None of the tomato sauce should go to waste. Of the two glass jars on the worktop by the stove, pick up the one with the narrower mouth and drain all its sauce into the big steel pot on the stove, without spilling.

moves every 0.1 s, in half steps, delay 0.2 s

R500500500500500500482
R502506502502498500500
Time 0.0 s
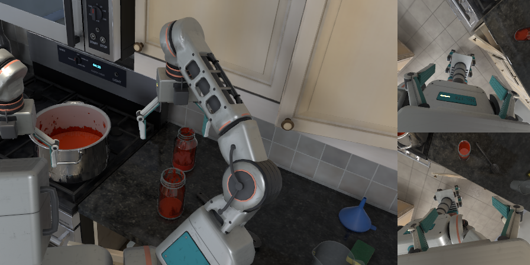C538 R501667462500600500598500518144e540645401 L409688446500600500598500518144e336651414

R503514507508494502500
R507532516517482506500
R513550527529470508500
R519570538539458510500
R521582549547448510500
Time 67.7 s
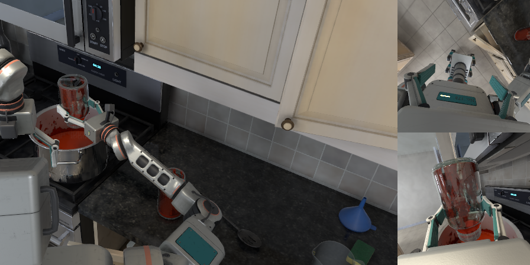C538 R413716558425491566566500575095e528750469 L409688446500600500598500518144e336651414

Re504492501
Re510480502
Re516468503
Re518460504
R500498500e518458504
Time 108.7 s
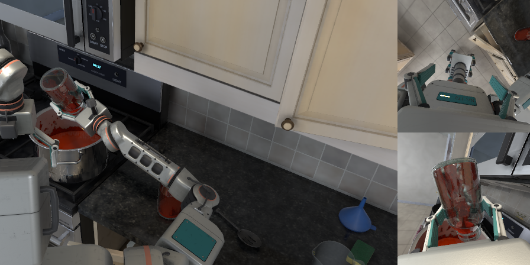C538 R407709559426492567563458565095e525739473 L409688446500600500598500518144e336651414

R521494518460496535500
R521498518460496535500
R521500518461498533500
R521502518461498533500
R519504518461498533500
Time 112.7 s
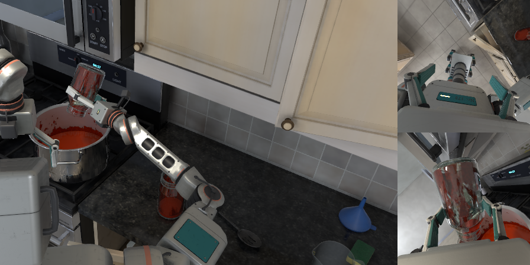C538 R418712569427496568557551565095e528737472 L409688446500600500598500518144e336651414

hold
hold
hold
hold
hold
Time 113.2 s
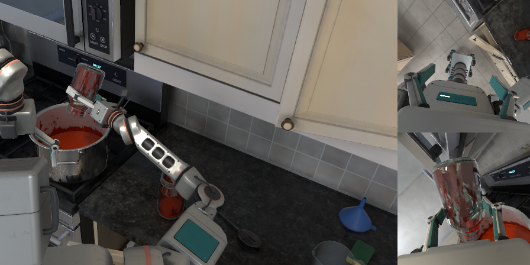C538 R418712569427496568557551565095e528737472 L409688446500600500598500518144e336651414

hold
hold
hold
hold
hold
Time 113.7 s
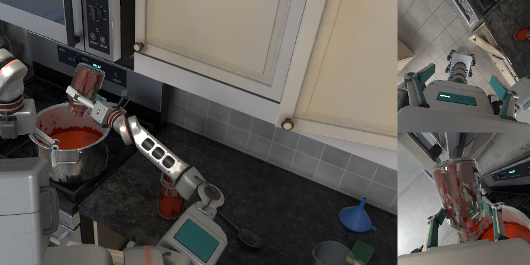C538 R418712569427496568557551565095e528737472 L409688446500600500598500518144e336651414

hold
hold
hold
hold
hold
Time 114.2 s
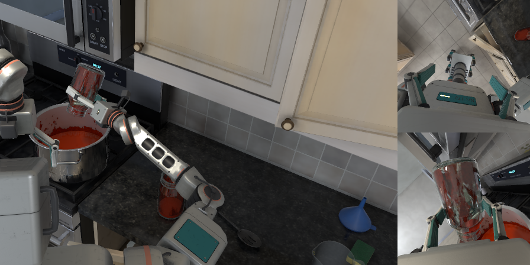C538 R418712569427496568557551565095e528737472 L409688446500600500598500518144e336651414

hold
R502500502497500504500
R503504507493500507500
R505508513485500511500
R510512520476500518500
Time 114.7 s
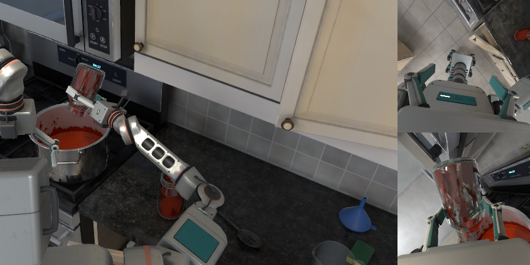C538 R418712569427496568557551564095e528737472 L409688446500600500598500518144e336651414

R513516525467500524500
R516516530459500530500
R518514530456502534500
R518508530454502536500
R518504524454502538500
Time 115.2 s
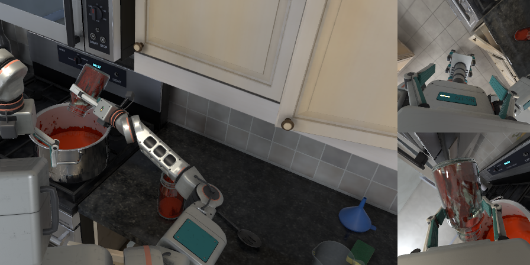C538 R420714573427498568549569554095e527737473 L409688446500600500598500518144e336651414

R514498519455502540500
R514492513455502540500
R513488509455502540500
R513486507455502540500
R512486502455502540500
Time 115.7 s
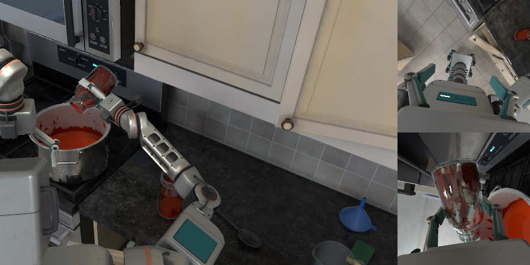C538 R423716578428502569528592527095e525739473 L409688446500600500598500518144e336651414

R513486498457502540500
R514486493457502542500
R513488488457502542500
R513488484455502542500
R516488483455502540500
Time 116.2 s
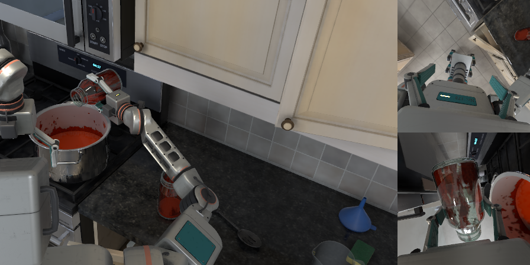C538 R425713579428503569501600497095e524741473 L409688446500600500598500518144e336651414

R517488479455502540500
R517490477457504540500
R518492473455504540500
R518492471457504542500
R519492469457504542500
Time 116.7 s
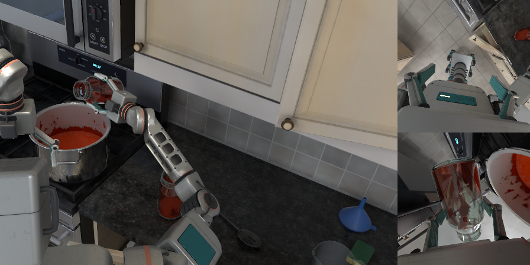C538 R428711575428505569474590466095e525744472 L409688446500600500598500518144e336651415

R521494467455504542500
R521494466455506540500
R522494464455506540500
R522496462457506540500
R526496462457506542500
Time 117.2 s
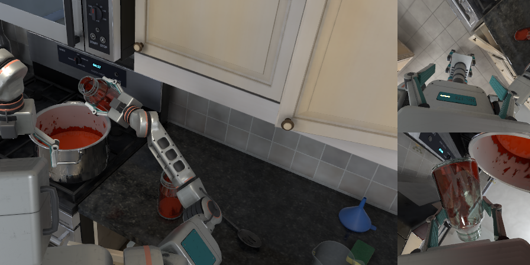C538 R432710569429506570450565443095e528749470 L409688446500600500598500518144e336651415

R528498463457506542500
R536498464457506542500
R548502465457506540500
R569506471462508535500
R591514482469508531500
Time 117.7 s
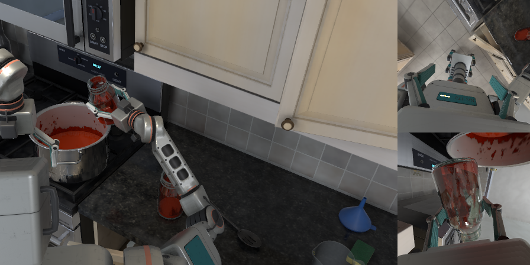C538 R438710562429508570434528431095e530755466 L409688446500600500598500518144e336651415

R613528496
R627542509490504510500
R633556521497504504500
R631566527e558524444
R626574532500504500500e545526450
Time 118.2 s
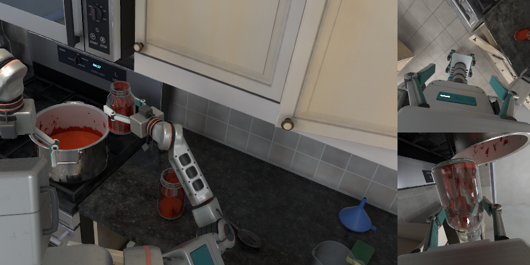C538 R455714559431509572428502431095e540761459 L408688446500600500598500518144e336651415

R623580537500504500500
R616586542500504500500
R611592545500504500500
R607598548500504500500
R602602551500504500500
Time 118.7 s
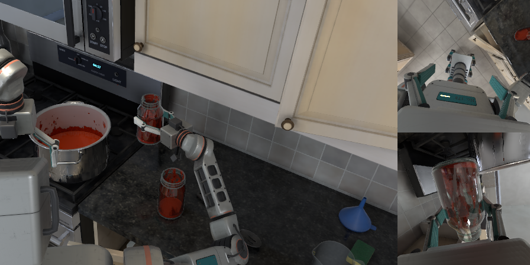C538 R480729565432508573427501432095e549765449 L409688446500600500598500518144e336651414

R596606552500504500500
R589610553
R581614551
R572618549
R559610542
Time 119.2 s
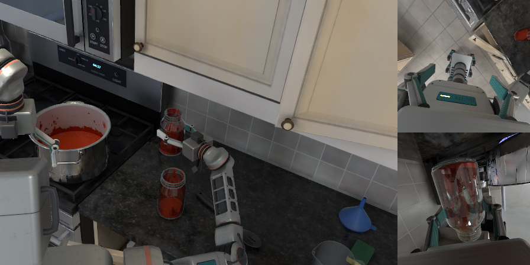C538 R500749576433508574426501433095e548770447 L409688446500600500598500518144e336651414

R544602533
R528580522
R516558513
R507536506500502500500
R504520503
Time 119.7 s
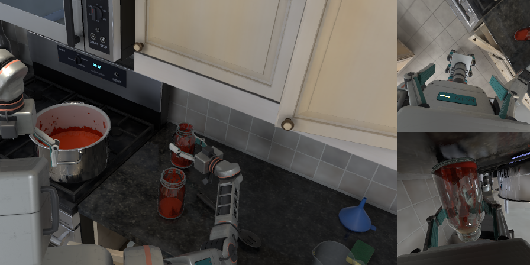C538 R511770584434508574425501434095e541771452 L409688446500600500598500518144e336651414

R502508500
hold
R500500500498500500500
hold
hold
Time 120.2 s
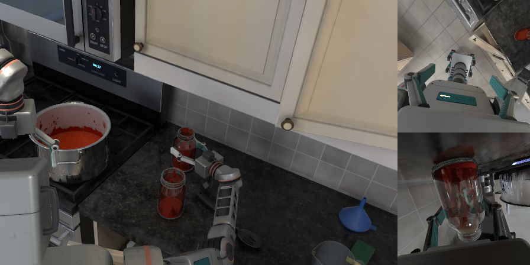C538 R512775585434508575425501434095e540771452 L409688446500600500598500518144e336651414

hold
R500476498
R500456498e506494499
R500452500e506494499
R500470500e502496500
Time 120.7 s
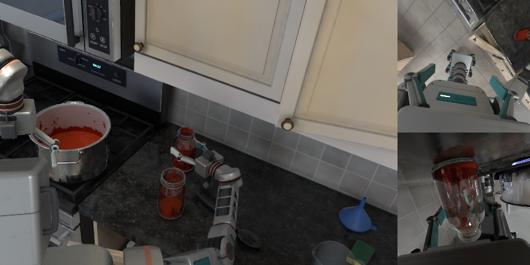C538 R512775585434509575425500434095e540771453 L409688446500600500598500518144e336651414

R500510500
R500540500
R498542500
R498524498
R498484498
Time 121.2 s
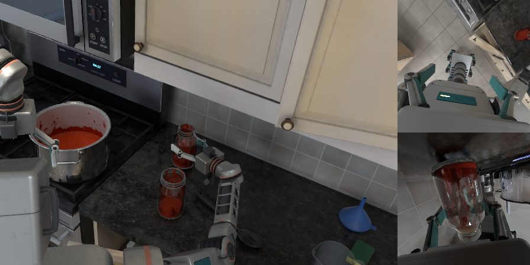C538 R512772585434509575425500434095e540771453 L409688446500600500598500518144e336651414

R500456498
R500452500
R500470500
R500510500
R500540500
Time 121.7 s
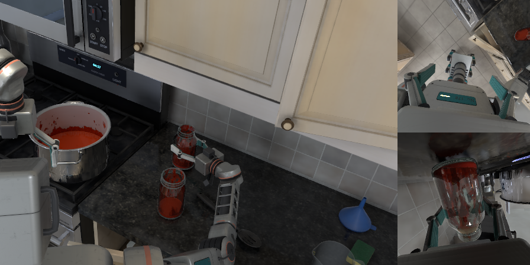C538 R512771585434509575425500434095e541770453 L409688446500600500598500518144e336651414

R500544500
hold
hold
R498500498
hold
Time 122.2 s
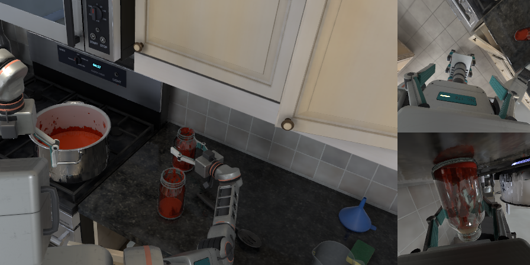C538 R512775585434508575425500434095e539771453 L409688446500600500598500518144e336651414

hold
hold
hold
hold
hold
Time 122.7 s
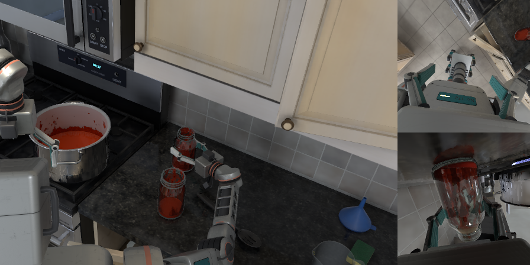C538 R512775585434509575425500434095e540771453 L409688446500600500598500518144e336651414

hold
R500500500
hold
hold
hold
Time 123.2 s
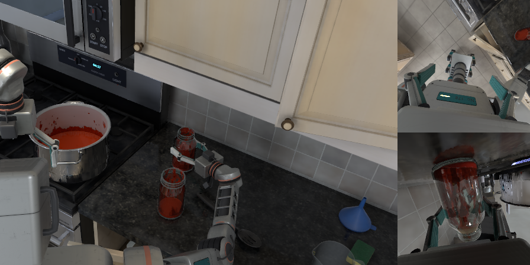C538 R512775585434509575425500434095e540771453 L409688446500600500598500518144e336651414

hold
hold
hold
hold
hold
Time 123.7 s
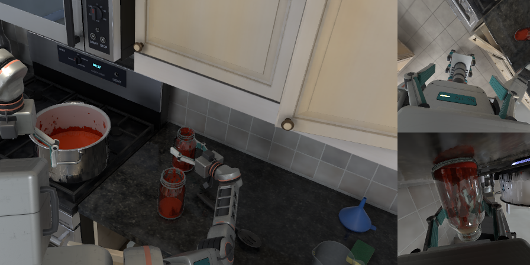C538 R512775585434509575425500434095e539771453 L409688446500600500598500518144e336651414

hold
hold
hold
hold
hold
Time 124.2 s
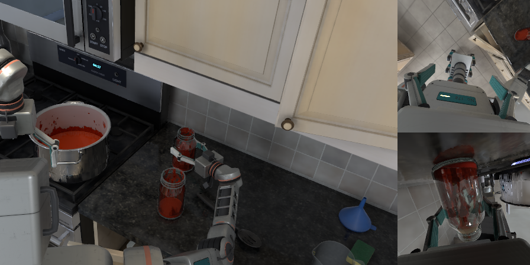C538 R512775585434509575425500434095e539771453 L409688446500600500598500518144e336651414

hold
hold
hold
R500494500
R498486500
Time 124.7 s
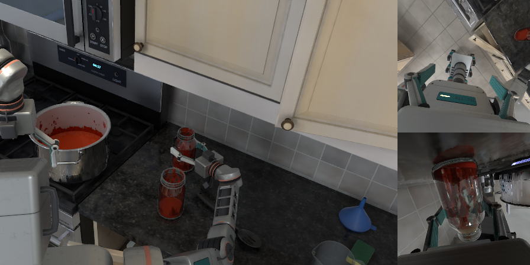C538 R512775585434509575425500434095e540771453 L409688446500600500598500518144e336651414

R496470497
R490446490
R478418479
R462396468
R443382458e536498473
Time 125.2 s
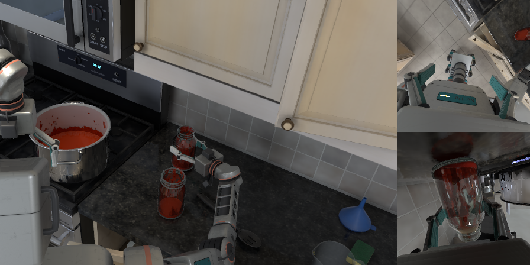C538 R512772584434509575425500434095e541771452 L409688446500600500598500518144e336651414

R431378449502498500500
R419380445
R413382444502496502500
R405388444
R399392445502496502500
